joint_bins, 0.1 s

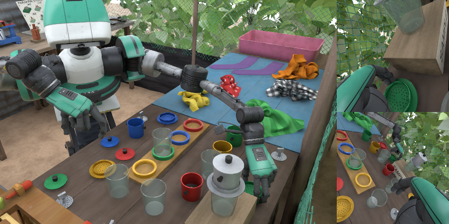R joints -38 134 78 96 121 -63 -11, 562 -83 224, 0 0 -100, 51 86 0, 81, tips 15 -1 125, 24 95 126, 6 96 126, -10 40 66, -21 39 59. L joints 100 37 -72 44 83 -56 -12, 779 337 22, 1 -1 -100, -97 24 -1, 69, tips 15 -4 124, 24 -86 125, 6 -89 126, -10 -40 66, -21 -39 59. Torso joints 101. Base. Camera 1230 -140 649, -78 36 -51, 42 91 -1

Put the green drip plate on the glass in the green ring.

128 128 128 128 128 128 128 217 128 128 128 128 128 128 128 128 128 128 128 128 128 128 128 128 128 128 128 128 128 128 144 128 123 128 127 130 128 127 131 127 128 128 126 128 128 127 128 128 128 128
